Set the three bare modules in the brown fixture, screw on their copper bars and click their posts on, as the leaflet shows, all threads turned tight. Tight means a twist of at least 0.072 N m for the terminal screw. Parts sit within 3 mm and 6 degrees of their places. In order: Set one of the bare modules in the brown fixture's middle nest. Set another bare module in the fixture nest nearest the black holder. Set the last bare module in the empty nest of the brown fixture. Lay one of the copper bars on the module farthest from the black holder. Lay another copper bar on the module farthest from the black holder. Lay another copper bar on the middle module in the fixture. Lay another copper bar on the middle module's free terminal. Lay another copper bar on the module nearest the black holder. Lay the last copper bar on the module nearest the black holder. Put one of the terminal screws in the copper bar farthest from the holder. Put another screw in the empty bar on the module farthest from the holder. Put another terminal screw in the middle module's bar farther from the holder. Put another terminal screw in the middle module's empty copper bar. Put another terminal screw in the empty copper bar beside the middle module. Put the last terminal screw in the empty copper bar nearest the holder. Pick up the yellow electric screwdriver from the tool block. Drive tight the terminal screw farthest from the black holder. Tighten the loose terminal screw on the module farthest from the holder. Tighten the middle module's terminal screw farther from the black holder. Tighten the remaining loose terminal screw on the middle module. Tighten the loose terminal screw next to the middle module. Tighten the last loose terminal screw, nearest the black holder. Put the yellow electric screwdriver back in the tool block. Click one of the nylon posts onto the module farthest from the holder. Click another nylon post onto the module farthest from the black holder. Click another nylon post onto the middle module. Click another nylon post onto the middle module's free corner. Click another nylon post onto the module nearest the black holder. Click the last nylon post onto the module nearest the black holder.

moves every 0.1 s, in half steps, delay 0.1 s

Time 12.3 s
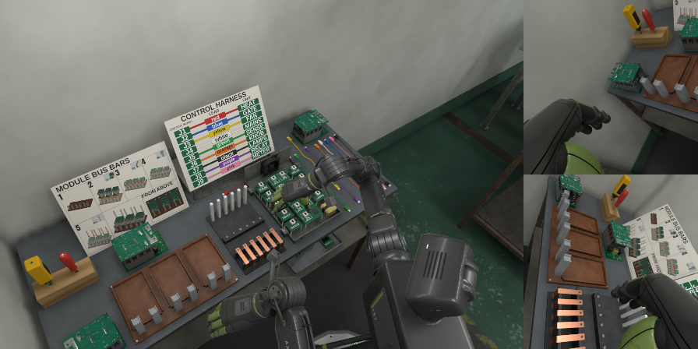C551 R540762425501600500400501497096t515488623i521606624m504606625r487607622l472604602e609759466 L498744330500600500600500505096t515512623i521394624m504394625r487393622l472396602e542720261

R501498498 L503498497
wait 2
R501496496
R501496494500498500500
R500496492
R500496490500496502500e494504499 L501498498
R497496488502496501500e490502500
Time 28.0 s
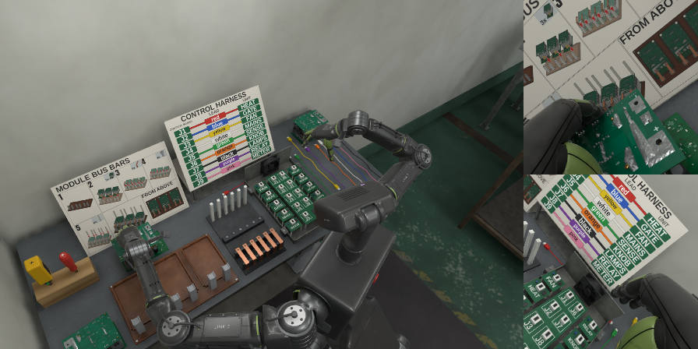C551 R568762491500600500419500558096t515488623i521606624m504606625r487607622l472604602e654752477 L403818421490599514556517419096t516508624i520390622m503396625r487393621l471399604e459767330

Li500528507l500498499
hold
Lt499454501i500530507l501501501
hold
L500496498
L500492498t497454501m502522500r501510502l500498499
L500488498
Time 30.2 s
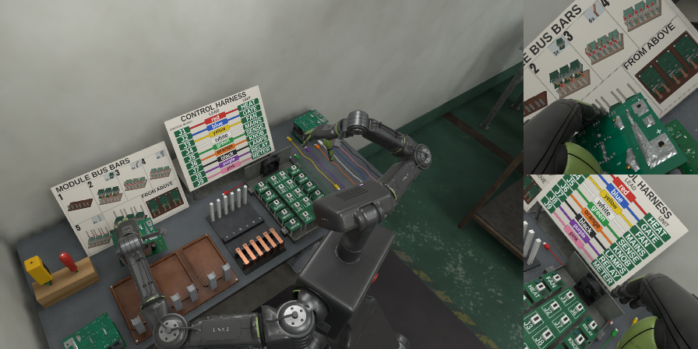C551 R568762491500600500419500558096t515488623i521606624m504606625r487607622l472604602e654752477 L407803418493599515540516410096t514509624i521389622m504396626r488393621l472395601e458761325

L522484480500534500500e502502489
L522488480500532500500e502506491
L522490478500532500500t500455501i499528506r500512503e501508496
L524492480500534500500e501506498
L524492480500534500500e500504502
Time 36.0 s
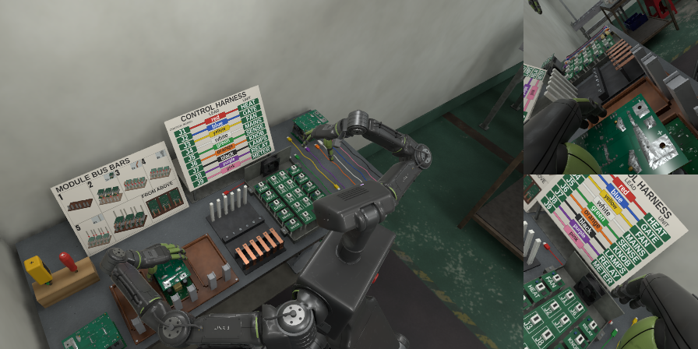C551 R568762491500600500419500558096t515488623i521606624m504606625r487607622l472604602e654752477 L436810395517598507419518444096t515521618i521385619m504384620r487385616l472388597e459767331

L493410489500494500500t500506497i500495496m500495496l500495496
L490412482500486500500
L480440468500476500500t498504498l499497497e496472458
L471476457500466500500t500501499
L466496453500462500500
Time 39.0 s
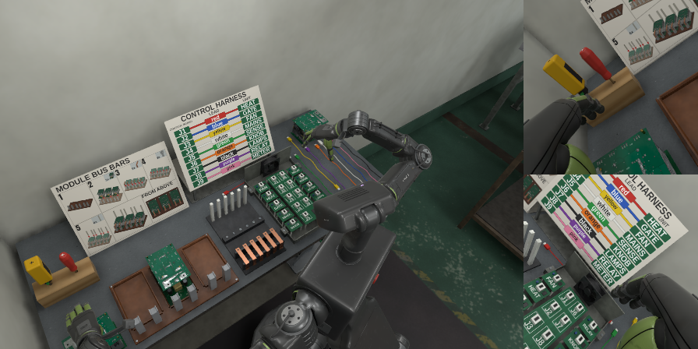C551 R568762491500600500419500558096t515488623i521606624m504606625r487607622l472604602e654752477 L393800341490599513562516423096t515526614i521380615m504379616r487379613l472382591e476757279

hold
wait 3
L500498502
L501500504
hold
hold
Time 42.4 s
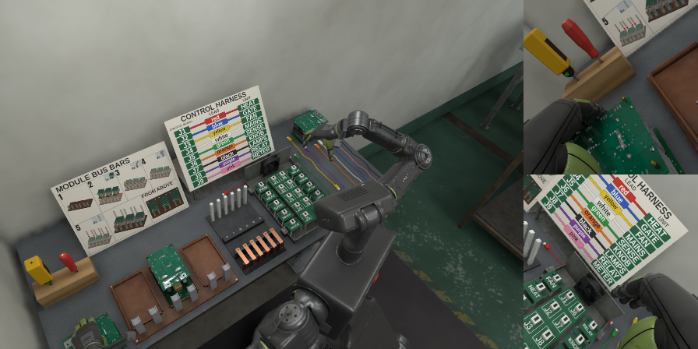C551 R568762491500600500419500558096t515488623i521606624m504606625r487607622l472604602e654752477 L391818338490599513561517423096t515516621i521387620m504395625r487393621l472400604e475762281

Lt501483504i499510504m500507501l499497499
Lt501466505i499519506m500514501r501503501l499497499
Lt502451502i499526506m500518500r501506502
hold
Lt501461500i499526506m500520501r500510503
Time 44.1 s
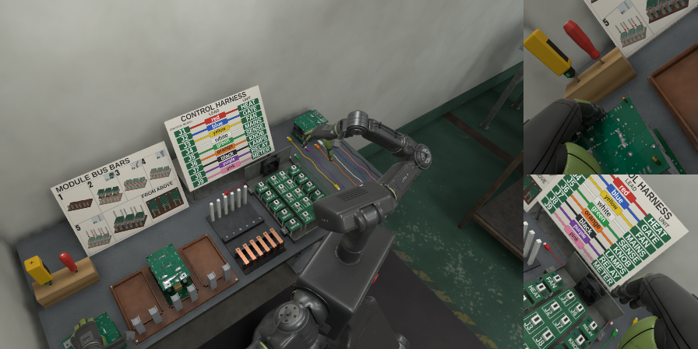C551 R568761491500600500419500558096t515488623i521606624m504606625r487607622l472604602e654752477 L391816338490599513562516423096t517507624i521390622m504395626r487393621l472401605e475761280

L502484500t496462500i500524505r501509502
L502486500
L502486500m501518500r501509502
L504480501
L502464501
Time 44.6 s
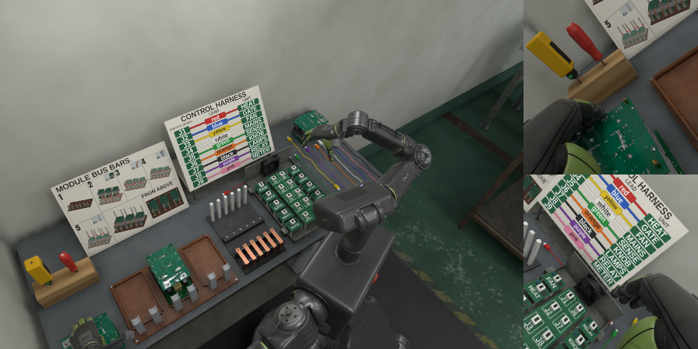C551 R568761491500600500419500558096t515488623i521606624m504606625r487607622l472604602e654752477 L391814338490599513562516423096t515508623i521392622m504396626r487394621l472401605e475761280

L502438500
L504416499
L504404501
L507402504e498474499
L519410518500492502500
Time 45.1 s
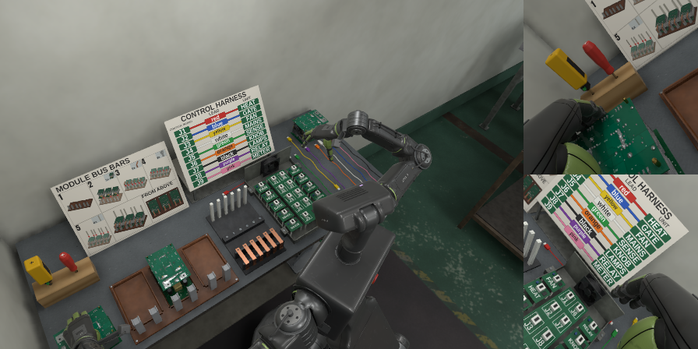C551 R568761491500600500419500558096t515488623i521606624m504606625r487607622l472604602e654752477 L391799338490599513562516423096t515507624i521391622m504395626r487393621l472401605e476758279

L531422536500482500500
L545452551498474500500
L554474561498470500500
L559490568500466500500
L557492569502466500500i500521505m501519500r501510502
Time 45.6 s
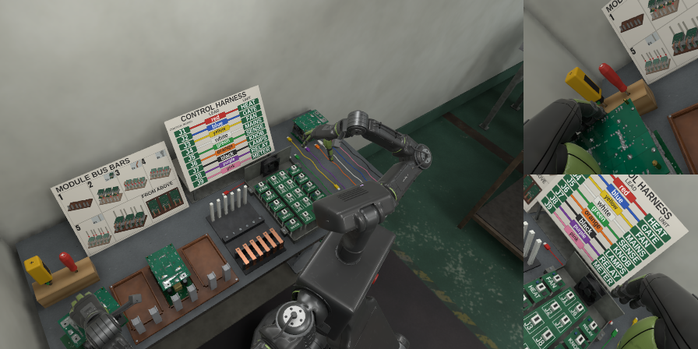C551 R568762491500600500419500558096t515488623i521606624m504606625r487607622l472604602e654752477 L399785348488599510574516435096t514508623i521392622m504396626r487393621l472401605e477753277

L557492569500466500500
L557492567500466500500
L557492567500466500500t497463500i500523505r500509502
L557492567500466500500e461504559
L555492565500466500500r500511502e459500567
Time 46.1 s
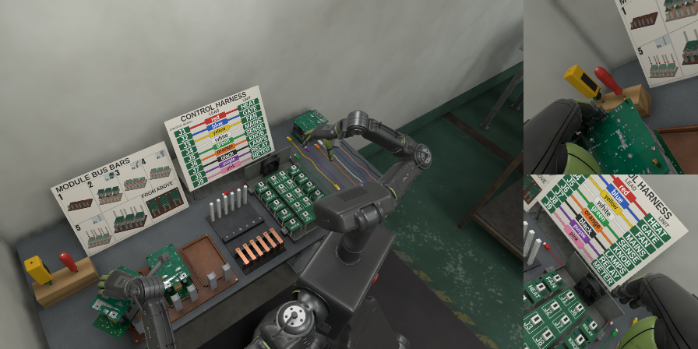C551 R568762491500600500419500558096t515488623i521606624m504606625r487607622l472604602e654752477 L414784367485599506591516462096t514508623i521391622m504396626r487393621l472401605e472755284

L555492565500466500500
L557492567498468500500
L557494565498468500500
L557494565500466500500
L557494565500466500500e476492615
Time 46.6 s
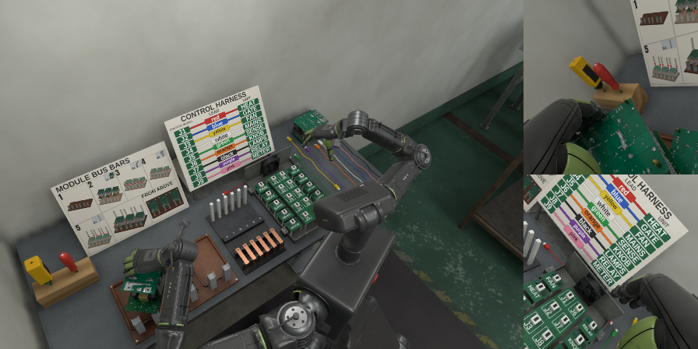C551 R568762491500600500419500558096t515488623i521606624m504606625r487607622l472604602e654752477 L428784385484599502598517492096t514507624i521391622m504395626r487393621l472400605e461756306

Re502498500 L557494567498466499500e484474613
Re503496497 L557494567498466499500e494440612
L555492567500468500500e505410608
L554496561498466500500e520404608
L554492561498466500500t499462500i500520504e533414611
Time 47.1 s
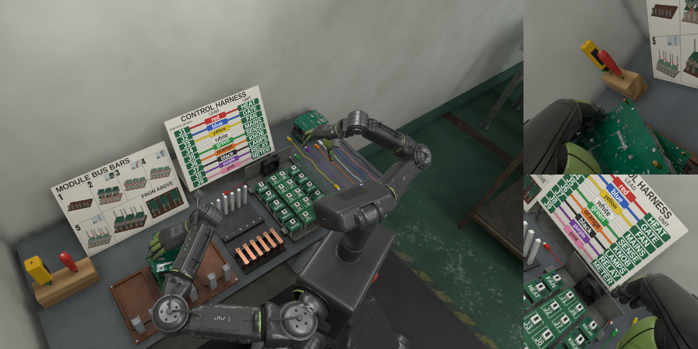C551 R568762491500600500419500558096t515488623i521606624m504606625r487607622l472604602e654752477 L444785405484599496595516526096t514508623i521392622m504396626r487394621l472401605e459740342

L554492561500466500500e540436606
L553498559500468500500e545458602
L550512554500470500500e547474596
L540534538500478500500e540488573
L527548520502488501500e530492550
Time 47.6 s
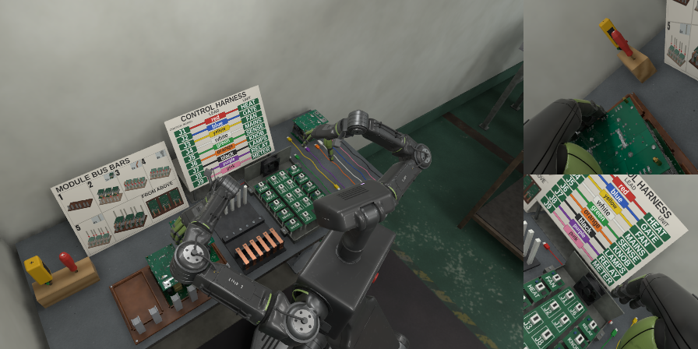C551 R568762491500600500419500558096t515488623i521606624m504606625r487607622l472604602e654752477 L457786420485599491584517551096t516506624i521390621m504395626r487393621l472400605e468731364

L517558504t496464500m502521500r501513503e520500532
L511556495500498502500e509514520
L507546494e501526514
L505528497e500518508
L503510497e501506504
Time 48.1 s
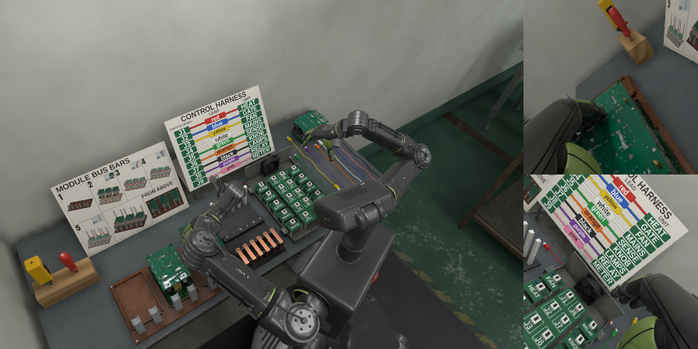C551 R568762491500600500419500558096t515488623i521606624m504606625r487607622l472604602e654752477 L461802423484598491581518556096t515508623i522392622m505396626r487394621l472401605e472733372

Le503498503
hold
hold
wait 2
L499494496
L499492494
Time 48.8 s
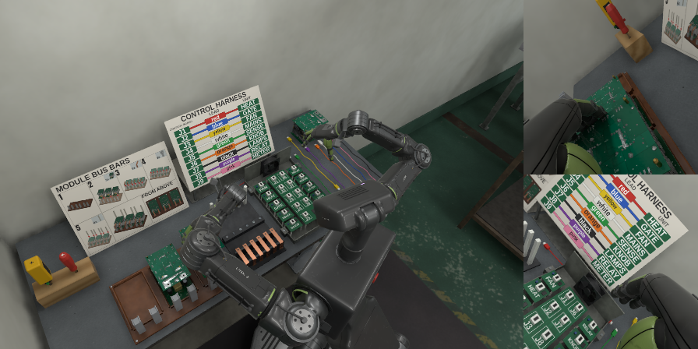C551 R568762491500600500419500558096t515488623i521606624m504606625r487607622l472604602e654752477 L462804423484598491581518556096t515507624i522391622m505395626r487393621l472401605e473734373

hold
hold
hold
L503502495502500500500
L506510490t496464501r501512503
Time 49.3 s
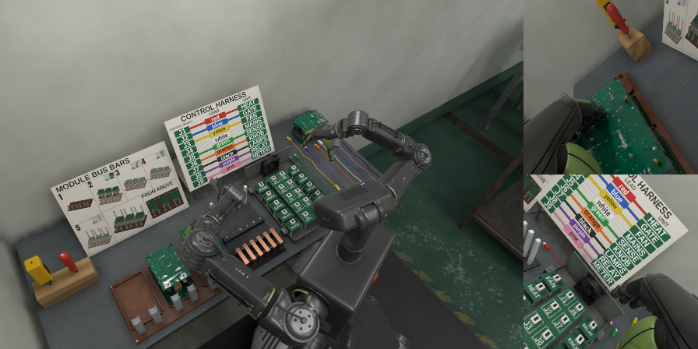C551 R568762491500600500419500558096t515488623i521606624m504606625r487607622l472604602e654752477 L461804422484598491581518556096t515507624i522391622m505395626r487393621l472401605e472734372

L505516486502502500500
L505520486
L505518488502502500500
L504514493
L501512498
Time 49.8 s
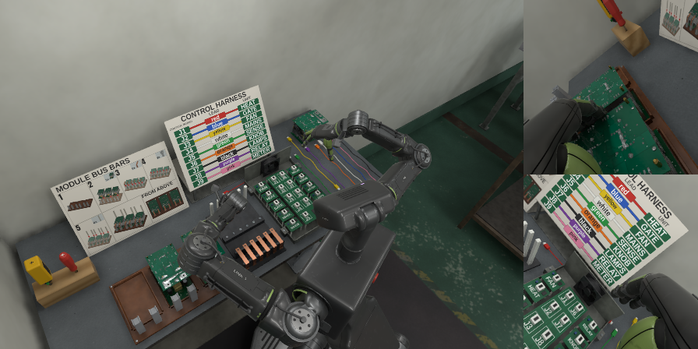C551 R568762491500600500419500558096t515488623i521606624m504606625r487607622l472604602e654752477 L462810420485599493582516555096t515508624i522391622m505395626r487393621l472401605e471737371

L501512498
L501512498i499520505m501521501r500511503
L504510499
hold
L501502498
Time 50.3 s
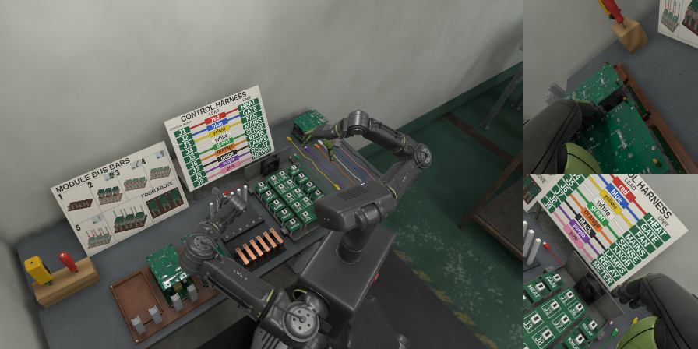C551 R569762491500600500419500558096t515488623i521606624m504606625r487607622l472604602e654752477 L462814420483598493581518555096t514507624i521390622m504395626r487392621l472400605e471740372

L501502496501500498500
hold
L499506496t497474502i500516504m501517501r501509502
Lt499491502i500505502m500506501r500503501l500499500
Lt500501500i500499499m500499499r500499500
Lt500503500i500497498m500497498r500497498l500498499
Lt500503499i500496497m500495497r500495497l500497498
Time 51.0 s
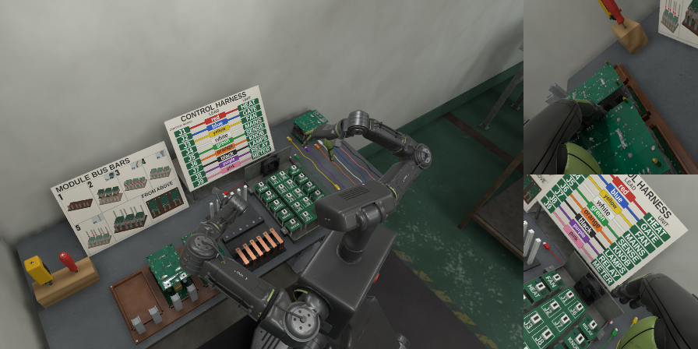C551 R569762491500600500419500558096t515488623i521606624m504606625r487607622l472604602e654752477 L462814420483598493581518555096t514509623i521389621m504394626r487391621l472400604e471740372

Lt500510495i500491494m500491495r500496496l500491494
Lt501511494i500491494r500494496l501490493
Lt501509495i500497498m500498498r500499499l500490493
L501500498502500500500t500501499i500504503m500501501
Li500508506l499497498
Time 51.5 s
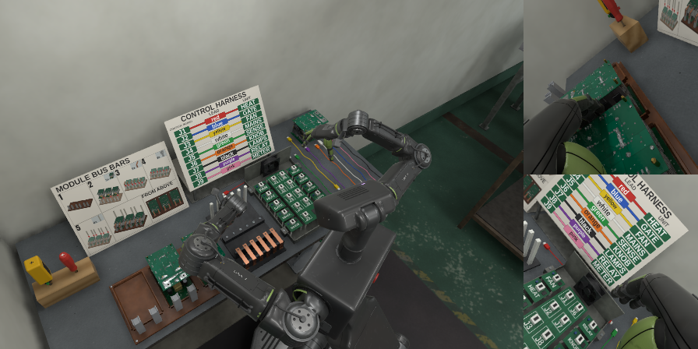C551 R568762491500600500419500558096t515488623i521606624m504606625r487607622l472604602e654752477 L462815420484599493581517555096t515522618i521379614m504385620r487384616l473391599e471740372

hold
Lt500499501l499499499
hold
L499496496t501501499i500500499m500498498r500498499l500499499
L499488496
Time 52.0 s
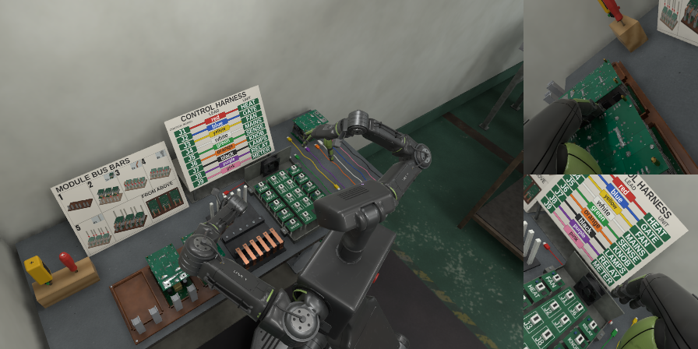C551 R568762491500600500419500558096t515488623i521606624m504606625r487607622l472604602e654752477 L462815420484599494581517556096t515520619i521386620m504386622r487386617l472389597e470740372

L499478496i499499499
L499454496i500499500e502468493
L499432496e504456491
L499416496e505450486
L500416498e512442489
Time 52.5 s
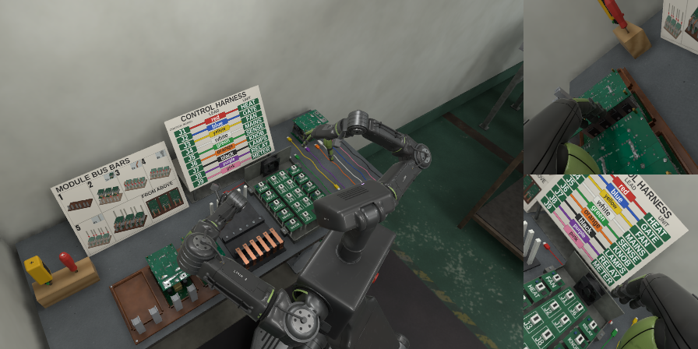C551 R568762491500600500419500558096t515488623i521606624m504606625r487607622l472604602e654752477 L462806420484599494581516556096t516521618i521385619m504384620r487384616l472388596e471734370

L500434498e518444496
L501458498e514462499
L501480498
hold
hold
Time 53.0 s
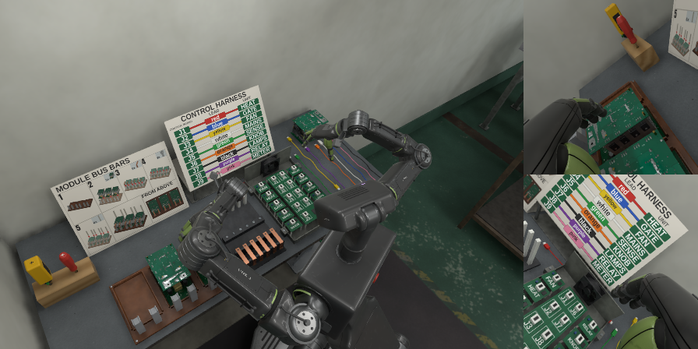C551 R568762491500600500419500558096t515488623i521606624m504606625r487607622l472604602e654752477 L462791420484599494581516556096t516521618i521385619m504384620r487384616l472388596e473723368

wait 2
Rt500499500i500502500
Rt500493497i500508496m500504498r500502499
Rt500485492i500515492m500513493r500509495l500505497
Rt501480487i500520487m500516489r500517489l499509494
Rt499482487i500519485m500516488r500518487l498516486
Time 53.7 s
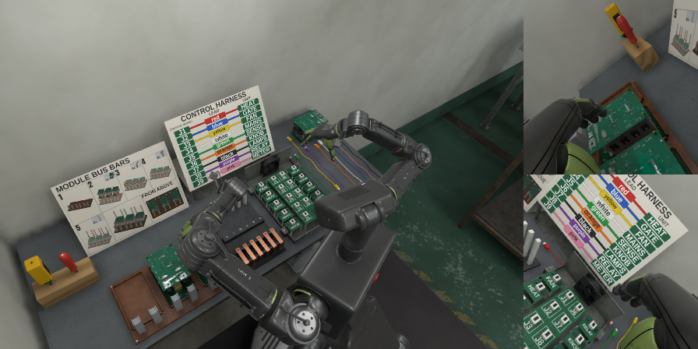C551 R568762491500600500419500558096t515475617i521617619m504617619r487615617l472608600e654752477 L462791420484599494581516556096t516521618i521385619m504384620r487384616l472388596e473723368

Rt499489490i500513489m500511491l498517484
Rt500494494i500506493m500509493r500508493
Rr500505495
Rr500504497
R500500502t500505504i500495504m500495504r500496504l501495505
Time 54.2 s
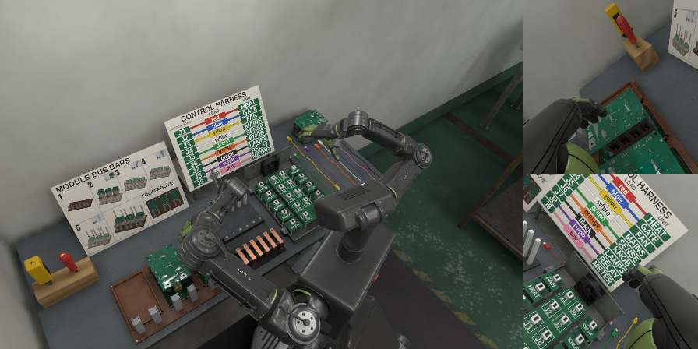C551 R568762491500600500419500558096t516464607i521629607m504630609r487630605l470624584e654752477 L462791420484599494581516556096t516521618i521385619m504384620r487384616l472388596e473723368

R501504514500502500500t499505505r500496504
R504512532502504501500r500495504l502495505
R505522554502506501500t500503503i500496504m500495504r500495504l501498502
R505528573503508503500t500503502i500496504r500495504
R506534585503510503500i500496503
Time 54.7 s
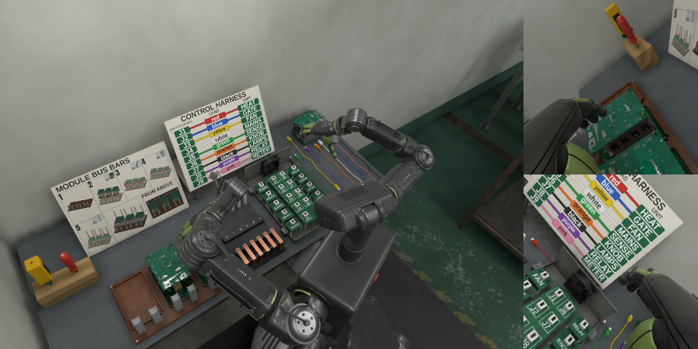C551 R569766501499600501421499561096t515469612i521624613m504623614r487624610l472616593e656752476 L462791420484599494581516556096t516521618i521385619m504384620r487384616l472388596e473723368

R505536591505510503500t500503502
R506536593505510505500t500505503i500495502m500497501 L499498496
R505534591505510505500t500501500i500500501m500499500
R505536591505510505500t500505502i500497502m500498501
R503536592505510503500t500499499i500502499m500501500
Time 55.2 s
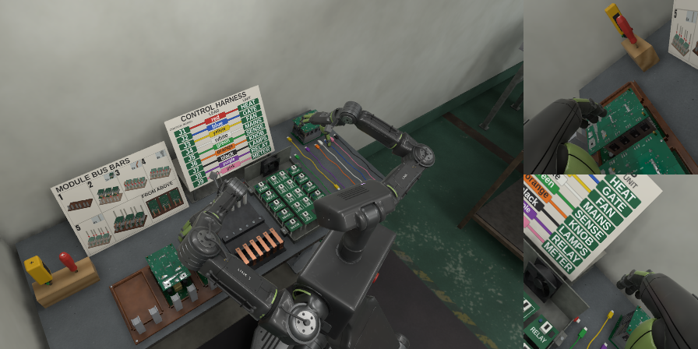C551 R570777529496600504427494568096t515474615i521619616m504620616r487621613l472616593e655751476 L462791420484599494582516556096t516521618i521385619m504384620r487384616l472388596e473723367

R505534591505510503500
R503534592507510504500
R506536593507512504500
R505536591505512505500
R503534592505510505500
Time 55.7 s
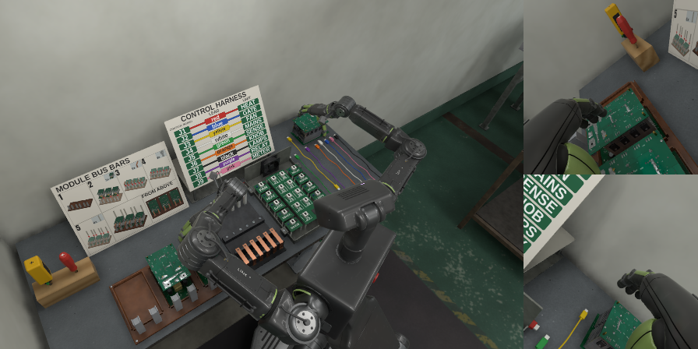C551 R572787552494600508434490574096t515474615i521620615m504621616r487621613l472616593e650751481 L462791420484599494582516556096t516521618i521385619m504384620r487384616l472388596e473723367

R503534592505510503500
R503534592505510503500
R502532588505510505500
R503530580505510505500
R503524563505508503500
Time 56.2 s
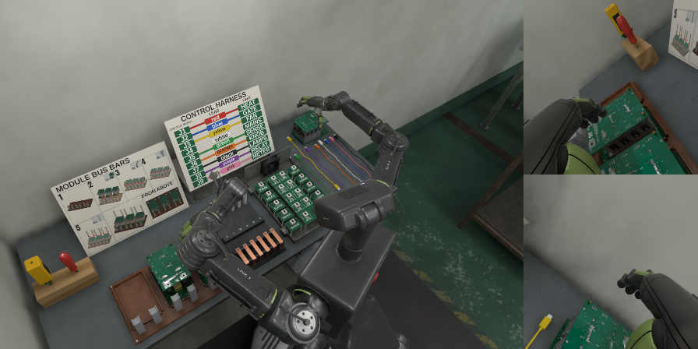C551 R573797577491599511441486579096t515474615i521620615m504621616r487621613l472616593e637751489 L462791420484599494582516556096t516521618i521385619m504384620r487384616l472388596e473723367

R501514541504506501500
R499504521
hold
R500496498
hold
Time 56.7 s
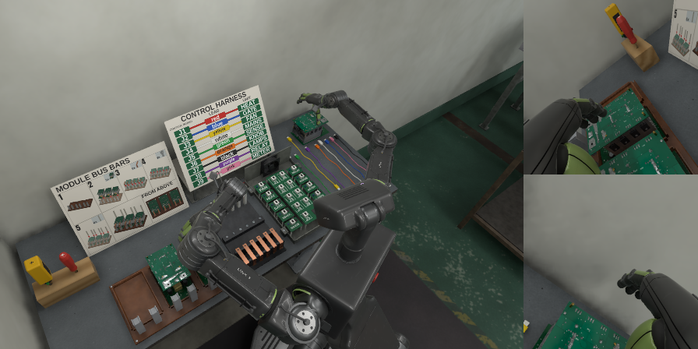C551 R573801586491599513444484581096t515474615i521620615m504621616r487621613l472616593e628753493 L462791420484599494582516556096t516521618i521385619m504384620r487384616l472388596e473723367

hold
R503508495
R504522493e502500500
R508538492e502504500
R508546492e500510500
R506554492e496512501
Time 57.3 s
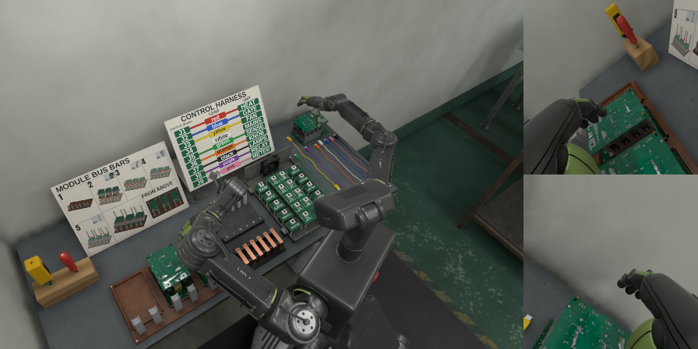C551 R574806585491599514444484581096t515474615i521620615m504621616r487621613l472616593e629753493 L462791420484599494581516556096t516521618i521385619m504384620r487384616l472388596e473723367

R501548496
R499538496
R499528496
R499512496
hold
